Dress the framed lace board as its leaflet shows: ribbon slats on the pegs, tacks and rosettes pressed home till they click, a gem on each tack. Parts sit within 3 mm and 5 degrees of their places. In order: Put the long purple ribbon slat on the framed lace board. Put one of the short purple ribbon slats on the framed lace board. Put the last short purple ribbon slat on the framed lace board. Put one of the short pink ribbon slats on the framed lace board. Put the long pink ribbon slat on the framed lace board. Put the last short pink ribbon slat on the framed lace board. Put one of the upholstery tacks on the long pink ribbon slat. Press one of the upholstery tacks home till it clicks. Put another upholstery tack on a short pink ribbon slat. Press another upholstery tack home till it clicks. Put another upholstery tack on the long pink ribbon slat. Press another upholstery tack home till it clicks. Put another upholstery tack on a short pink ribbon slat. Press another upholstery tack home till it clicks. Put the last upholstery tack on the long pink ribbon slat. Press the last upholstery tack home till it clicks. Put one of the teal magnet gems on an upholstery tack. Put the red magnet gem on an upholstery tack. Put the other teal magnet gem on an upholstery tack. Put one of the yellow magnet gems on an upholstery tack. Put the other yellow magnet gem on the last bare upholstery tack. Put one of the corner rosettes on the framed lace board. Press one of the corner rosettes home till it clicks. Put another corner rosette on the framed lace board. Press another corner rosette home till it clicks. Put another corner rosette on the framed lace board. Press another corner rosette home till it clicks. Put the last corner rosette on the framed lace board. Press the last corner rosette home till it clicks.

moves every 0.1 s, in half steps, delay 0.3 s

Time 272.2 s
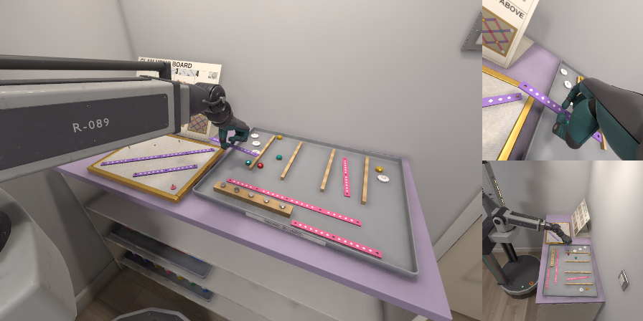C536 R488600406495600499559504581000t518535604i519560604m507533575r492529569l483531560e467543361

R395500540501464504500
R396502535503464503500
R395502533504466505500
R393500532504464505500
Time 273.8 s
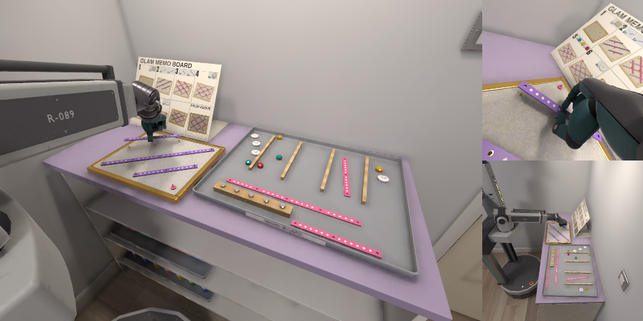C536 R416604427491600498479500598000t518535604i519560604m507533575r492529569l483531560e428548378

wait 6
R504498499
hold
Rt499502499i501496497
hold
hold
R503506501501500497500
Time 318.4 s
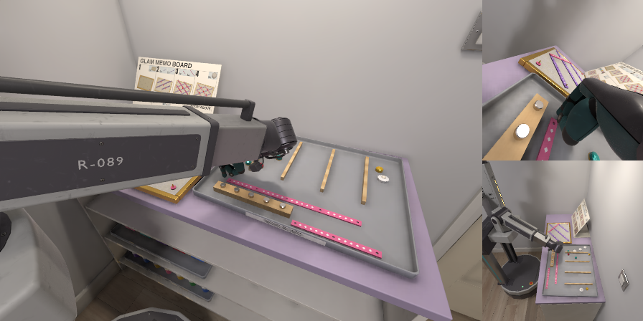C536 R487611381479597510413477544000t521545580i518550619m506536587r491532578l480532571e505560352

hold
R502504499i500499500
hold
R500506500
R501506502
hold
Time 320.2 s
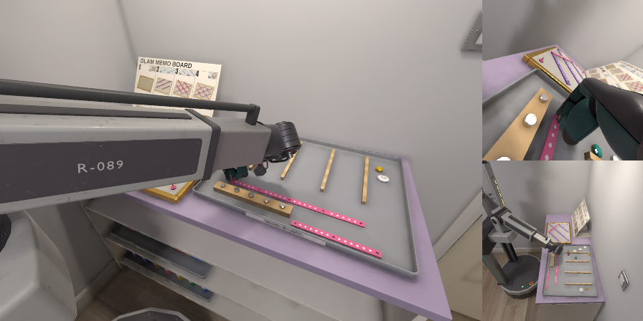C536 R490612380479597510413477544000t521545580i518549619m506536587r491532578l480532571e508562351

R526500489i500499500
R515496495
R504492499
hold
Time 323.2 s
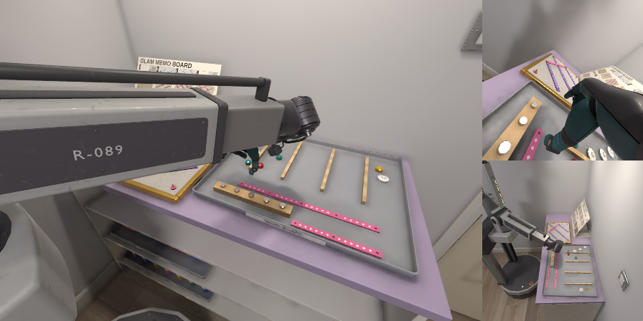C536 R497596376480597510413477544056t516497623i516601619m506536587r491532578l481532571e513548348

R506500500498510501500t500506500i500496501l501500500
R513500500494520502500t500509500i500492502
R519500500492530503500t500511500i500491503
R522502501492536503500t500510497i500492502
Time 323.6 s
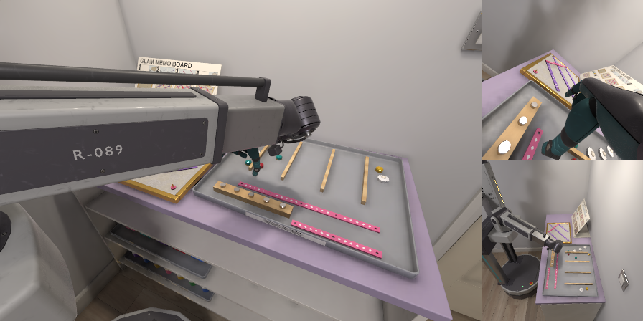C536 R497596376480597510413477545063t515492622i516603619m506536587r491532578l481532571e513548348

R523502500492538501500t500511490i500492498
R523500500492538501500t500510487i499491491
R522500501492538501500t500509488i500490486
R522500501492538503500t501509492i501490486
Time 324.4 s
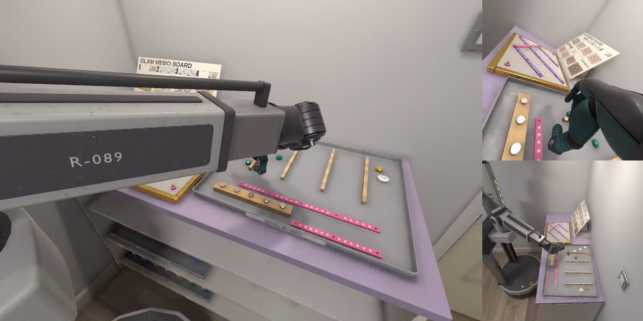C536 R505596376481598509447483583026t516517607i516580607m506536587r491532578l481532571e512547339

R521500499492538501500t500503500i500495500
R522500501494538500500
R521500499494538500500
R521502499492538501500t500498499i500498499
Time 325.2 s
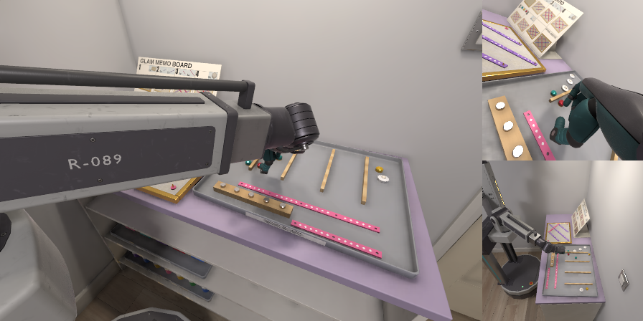C536 R514596375484598507499492600009t517527604i518567605m506536587r491531578l481532571e506544332

R519502500494538500500i500501501
R516500498494538500500
R517500500494538500500
R517500500494538500500
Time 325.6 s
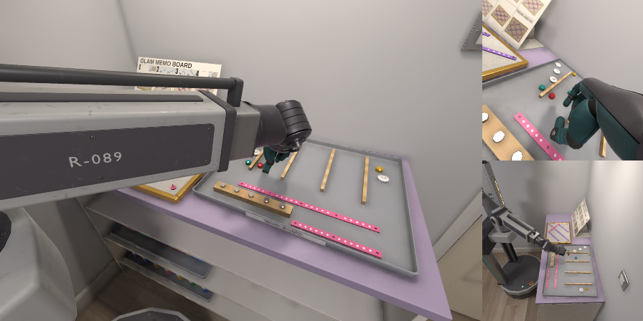C536 R518596375485599507526497596008t517528604i518566605m507536587r492531578l482532570e502543331

R515502499494538500500
R515502499494538500500
R515502499494538500500
R515500499494540500500
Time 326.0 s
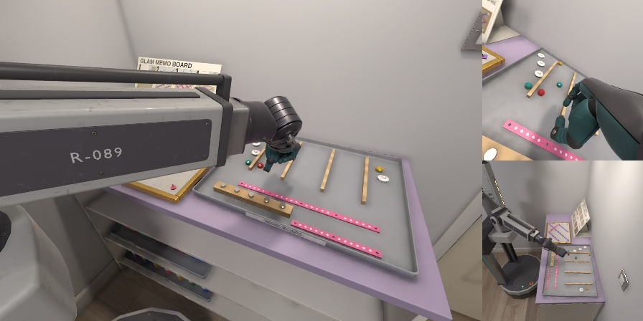C536 R522596375487599507552501586008t517529604i518567605m506537587r491531579l482532570e498542332

R513500500494540500500
R513502500494538500500
R515502499494538500500
R513502500494538500500
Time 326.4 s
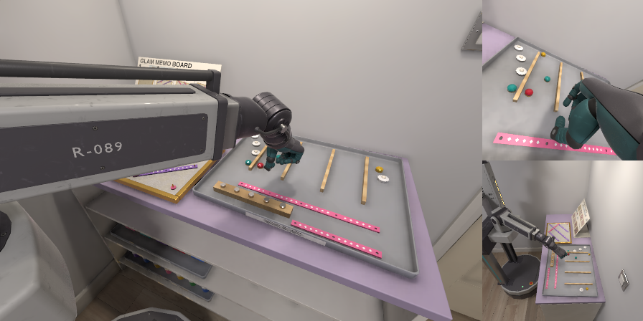C536 R524596374488599506574505568008t517529604i518567605m506537587r491531579l482532570e494541334

R512502498494538500500
R509502497494538502500
R511500496494540502500
R511500496494540500500
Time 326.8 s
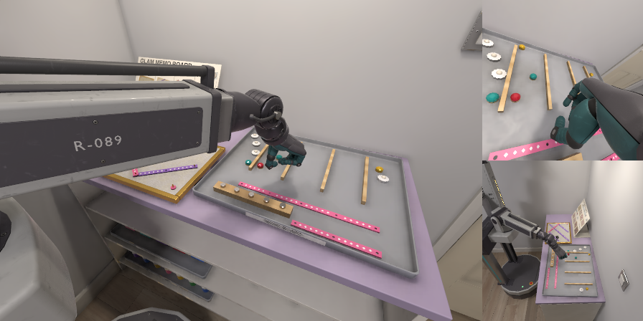C536 R527597374489599505589507545008t517529604i518567605m506537587r491531579l482532570e491540339

R510500499494538500500
R509502497496538499500
R511502496496538499500
R511500494494538500500
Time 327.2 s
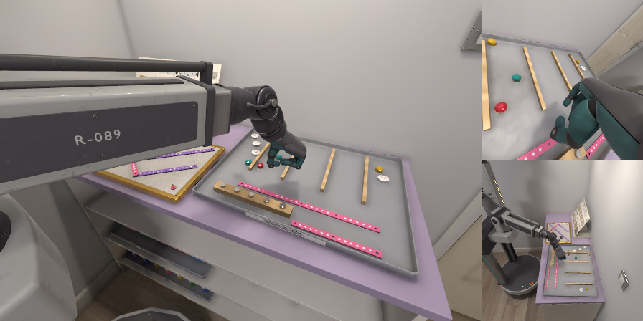C536 R529597373490599505598509518008t517529604i518567605m506537587r491531579l482532570e490540344

R511500494494540500500
R509502495496540499500
R508502493496538499500
R508502493496538501500
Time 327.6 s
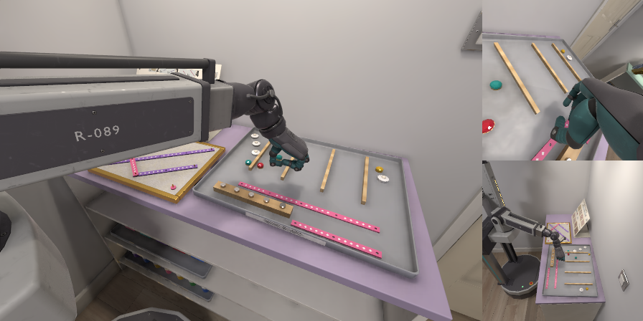C536 R531597371491600504599509490008t517529604i518567605m506537587r491531579l482532570e490540350

R510500492496538501500
R510500492496538499500
R509502490494538500500
R507502489494538502500
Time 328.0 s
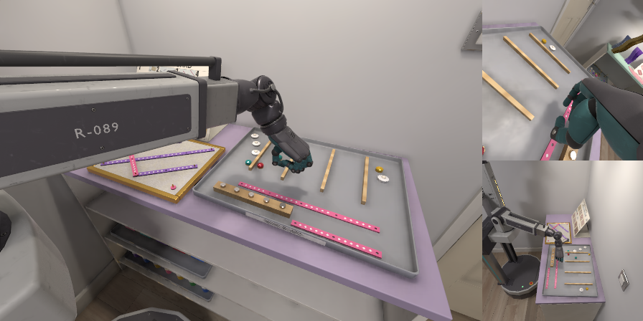C536 R533597370493600504592508462008t517529604i518567605m506537587r491531579l482532570e492540356

R507502491496538501500
R509500488496538499500
R509500488496538499500
R509502488496538499500
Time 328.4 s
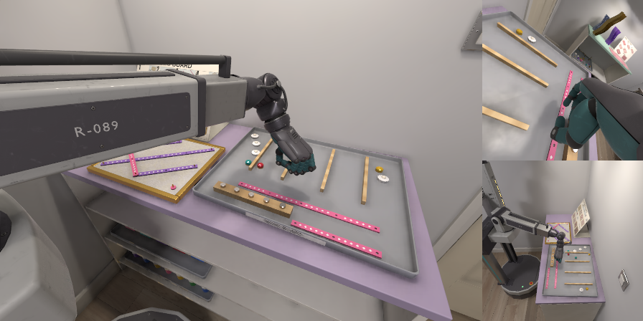C536 R534597367494600503578507438008t517529604i518567605m506537587r491531579l482532570e496541362

R509502488496538501500
R509502488498540501500
R508500487497540499500
R506500487496538499500
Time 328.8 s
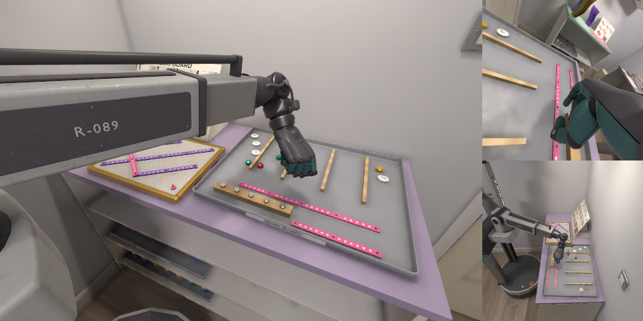C536 R536597365495600502558505419008t517529604i518567605m506537587r491531579l482532570e501541366

R506500487496538501500
R506500487498538501500
R506502487497538499500
R506500487497536499500
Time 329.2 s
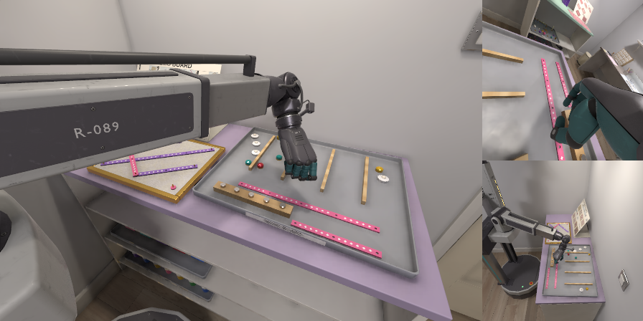C536 R537597362497600502533503406008t517529604i518567605m506537587r491531579l482532570e508542368

R506500494498524501500
R504500499
hold
hold
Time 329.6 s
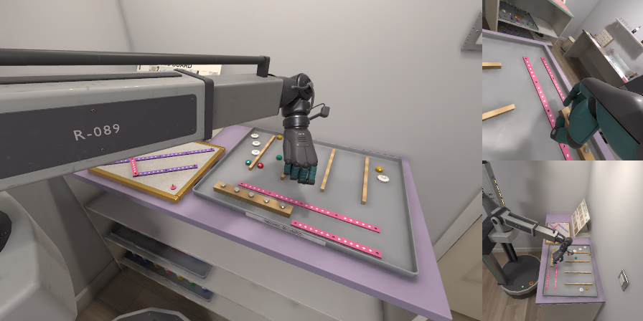C536 R538597359498600501507502400008t517529604i518567605m506537587r491531579l482532570e515542369

R502500495500514500500
R504500488499530498500
R505500485497538499500
R505500485498540501500
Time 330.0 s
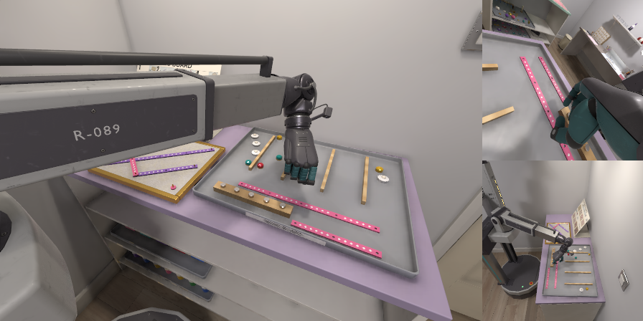C536 R539597359498600501505501400008t517529604i518567605m506537587r491531579l482532570e517542369

R504502488498540501500
R504504488499538498500
R505518490499534498500
R503532490500528500500
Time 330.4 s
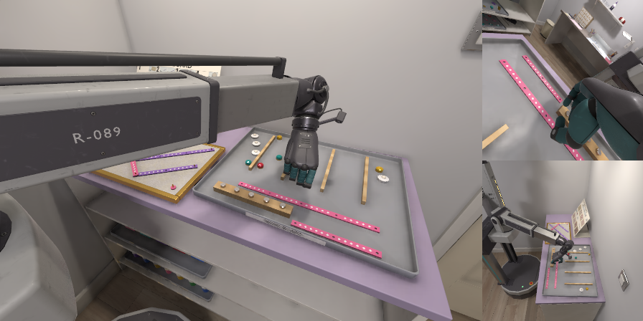C536 R539597356499600501477501403008t517529604i518567605m506537587r491531579l482532570e523543368

R502546495498516501500
R502550499
R501532502500500500500
R500512500
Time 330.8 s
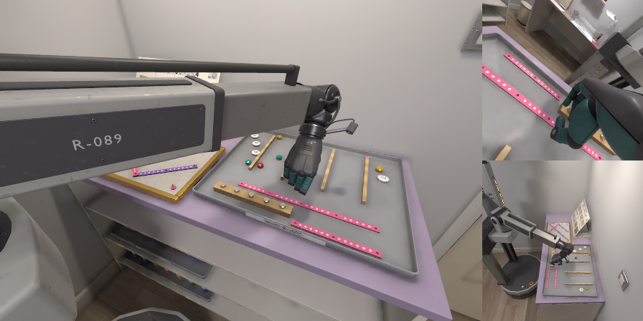C536 R540602354500600500456500410008t517529604i518567605m506537587r491531579l482532570e529546365

hold
hold
hold
hold
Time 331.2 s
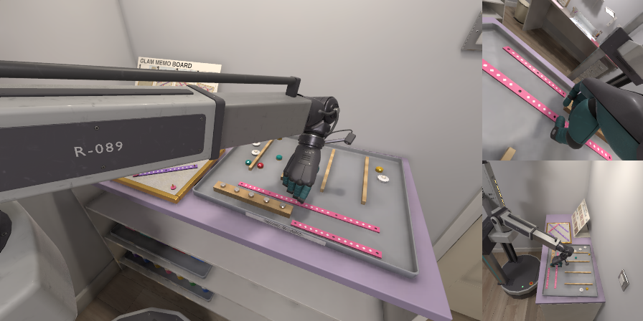C536 R540608354500600500455500411008t517529604i518567605m506537587r491531579l482532570e530552365

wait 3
R503512501
R506524500
R506530500500502500500
R506528500
R504524499
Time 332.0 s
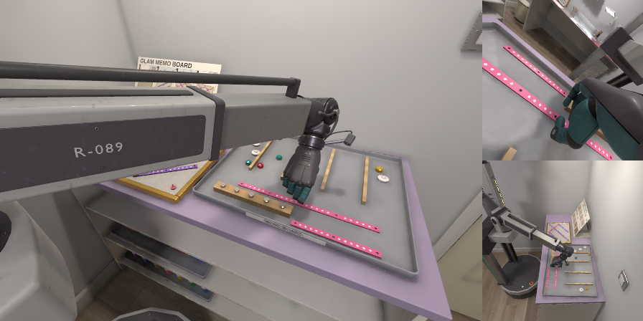C536 R540609354500600500455500411008t517529604i518567605m506537587r491531579l482532570e530552365

R502518499
R500512500
R501508502
hold
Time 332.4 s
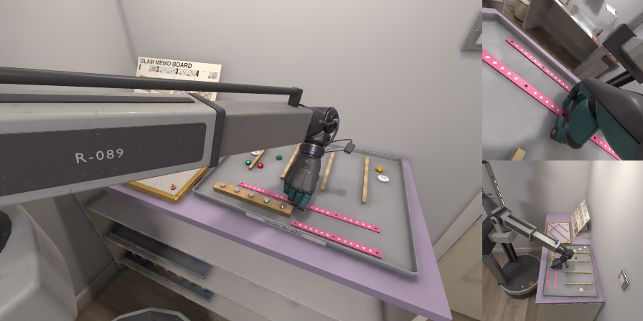C536 R541615353500600500454500411008t517529604i518567605m506537587r491531579l482532570e532557365

hold
Rt500504500i500497500
Rt500505500i500496500
hold
Ri500496500
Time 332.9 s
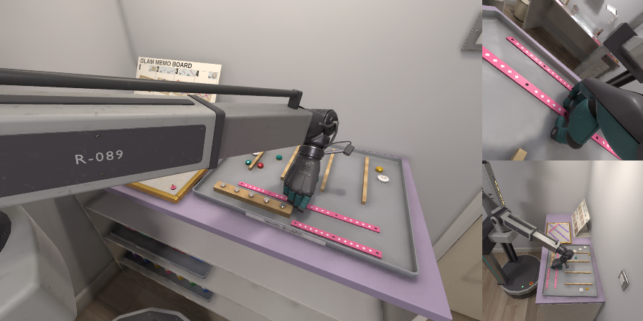C536 R541616353500600500454500411008t517529604i518567605m506537587r491531579l482532570e532559365

Ri501495500
Rt501501499i501495499
Rt501502500i501495499
Rt500503500i500499500
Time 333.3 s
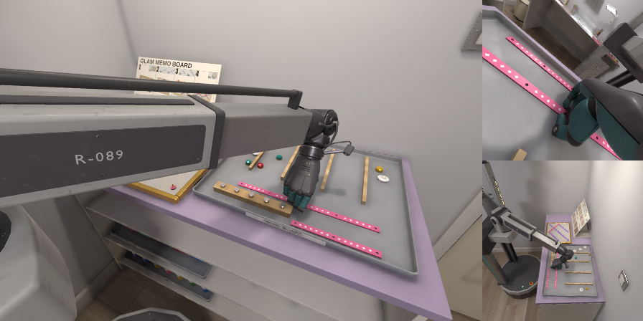C536 R541616353500600500454500411001t517534604i518564605m506537587r491531579l482532570e532559365

Rt500500499i500498499r500500499
Rt500501498i500497498m500498496r500499496l501500497
Rl502499496
Rt500503499m500498496r500499496
Rm500498496r500499496l501499496
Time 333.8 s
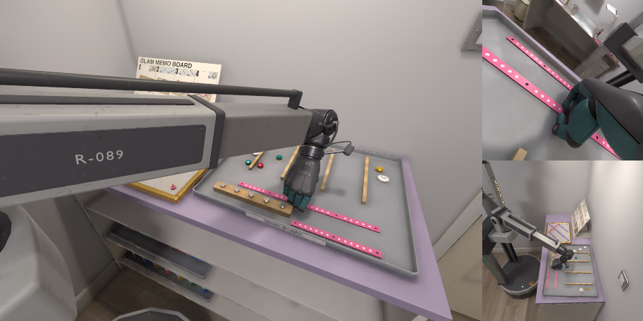C536 R541616353500600500454500411000t518535604i519561604m506537587r491531578l482532570e532559365

Rm500498496r500499496
Ri500497499m500499496r500499496l501500497
R500500500m500499496r500499496l501500498
R500494500
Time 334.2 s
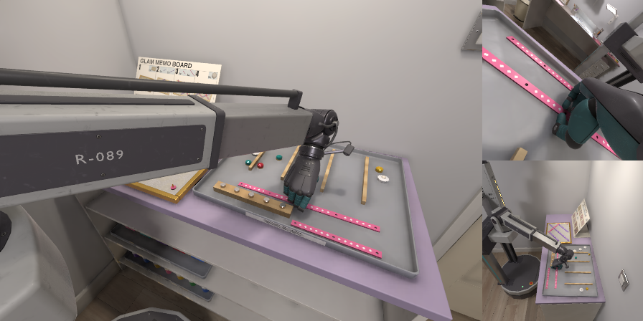C536 R541616353500600500454500411000t518535604i519559603m506534582r492530574l483531566e532559365

R500488500
R500484500t500502498m500500498r500500497l500501499
R500480500
R500478500
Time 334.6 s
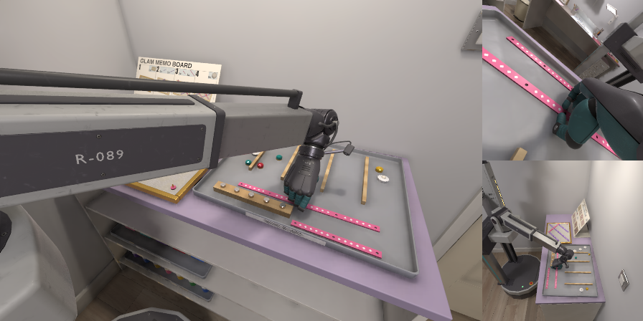C536 R541615353500600500454500411000t518535604i519559604m507533577r492529571l483531562e532558365

R503476501
R503474501
R500472500
R500472500
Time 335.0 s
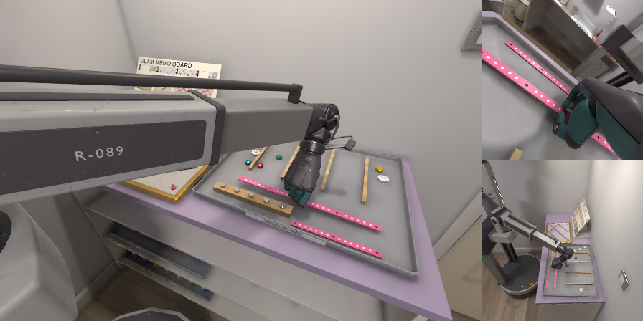C536 R541611353500600500454500411000t518535604i519560604m507533576r492529569l483531561e531555365

R501478502
R501490502
hold
R500500500
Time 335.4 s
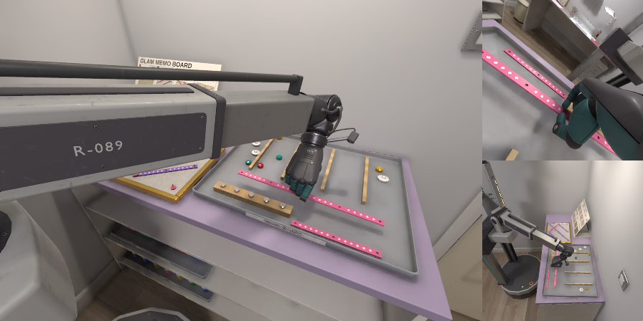C536 R541606353500600500454500411000t518535604i519560604m507533576r492529569l483531561e531550365

hold
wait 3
R501480504500494500500
R502462506500488500500
R501468510500476500500
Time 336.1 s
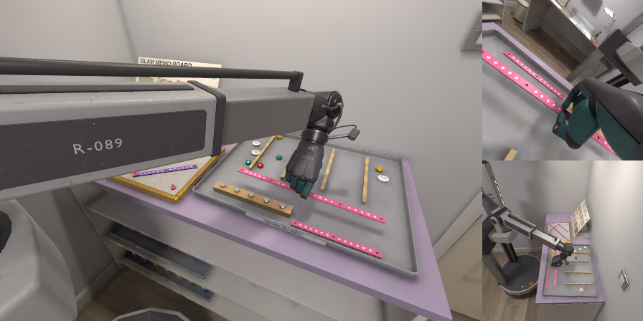C536 R541604353500600500454500411000t518535604i519560604m507533576r492529569l483531561e531549365

R501488515498466501500
R500498519498462501500
R500500519500462500500
R499500520499462498500
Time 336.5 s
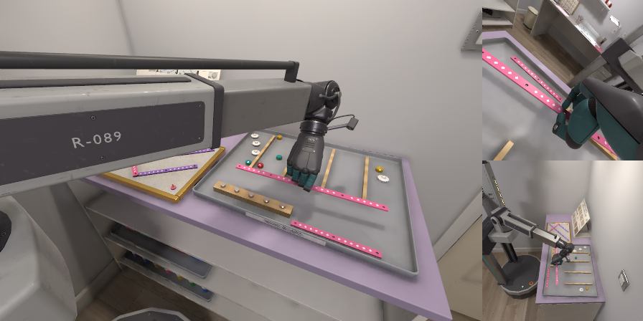C536 R541599355500600500466500406000t518535604i519560604m507533576r492529569l483531561e529544366

R499500520499460498500
R497500522500460500500
R495500523500462500500
R494500524499462498500
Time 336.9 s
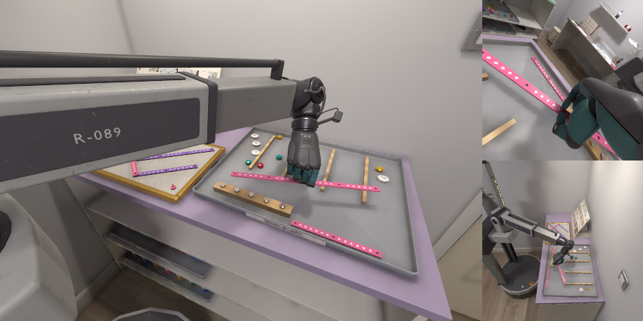C536 R541599359500600499493499400000t518535604i519560604m507533576r492529569l483531561e522544370

R492500524499462498500
R492500524500462500500
R490500525500460500500
R488500526500460500500
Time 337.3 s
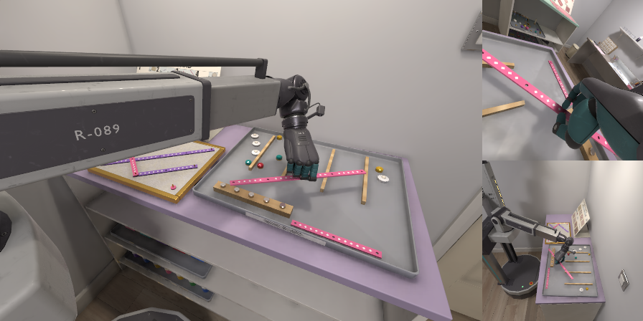C536 R540599363500600499521499402000t518535604i519560604m507533576r492529569l483531561e514544373

R488500526499462498500
R486500526499462498500
R486500526500462500500
R484500527498462501500
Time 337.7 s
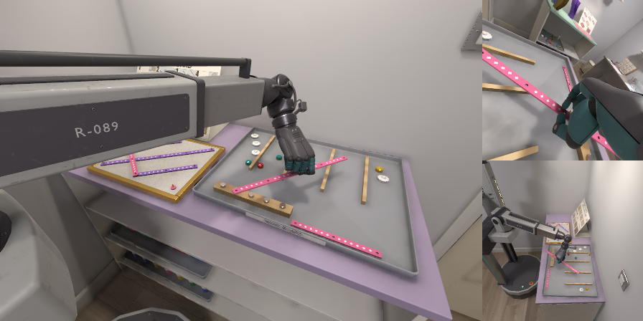C536 R538599368500600499548499412000t518535604i519560604m507533576r492529569l483531561e506544374

R483498525500462500500
R482498526500460500500
R482500526500460500500
R483500525500462500500
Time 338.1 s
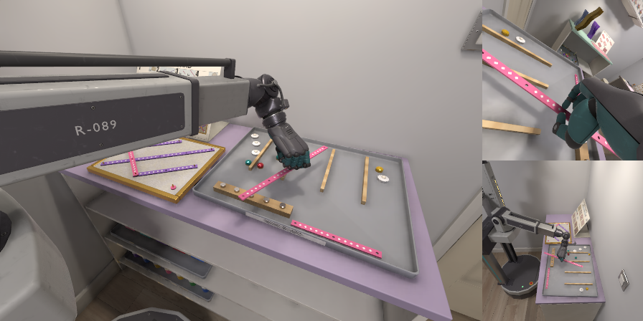C536 R535599374501600497570498429000t518535604i519560604m507533576r492529569l483531561e497544373

R481500524500462500500t499501499i501496498r500501498l501500501
R481500524500460500500
R481500524500462500500
R480500522501462502500
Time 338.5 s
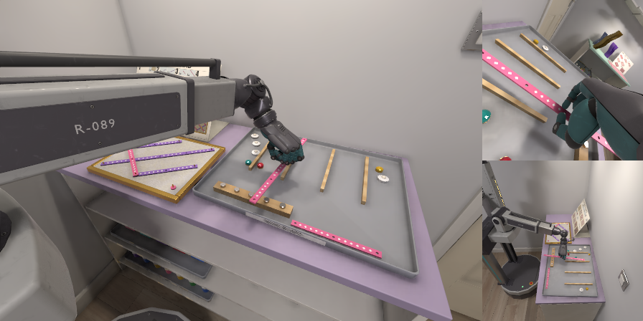C536 R531598379501600497587498452000t518535604i519560604m507533576r492529568l483531561e490544372

R480500520499462503500
R481500519500460500500
R481500519500460500500
R481500518500462500500
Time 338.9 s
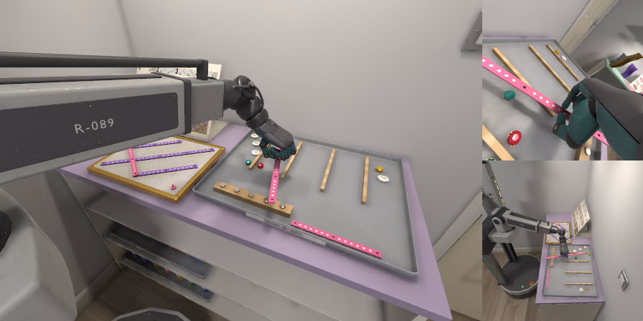C536 R526598384501600497598498478000t517535604i519559604m507533576r492530568l483531561e484544369

R482500515501462502500
R483500512501462502500
R483500512499460503500
R484500510498460501500
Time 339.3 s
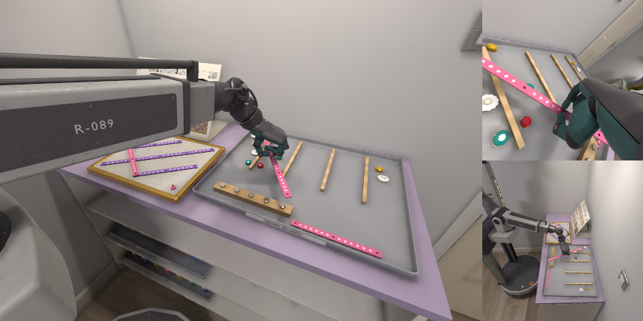C536 R522598388502600497600498506000t517535604i519559604m507533576r492530568l483531561e480543365

R486500507500462500500
R487500505501462502500
R487498505501462502500
R487498505499462503500
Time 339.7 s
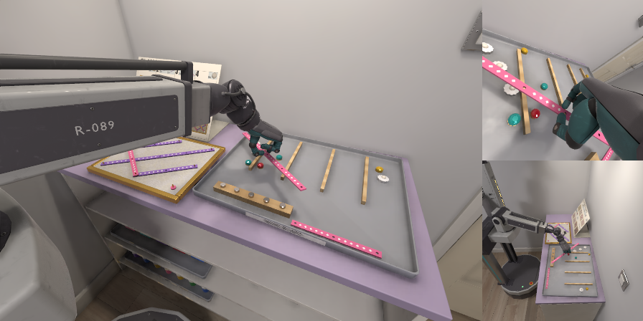C536 R518598390503600496594499534000t517535604i519559604m507533576r492530568l483531561e478543360

R486500503499462503500
R485500501501460502500
R485500499501460502500
R483500500499462503500
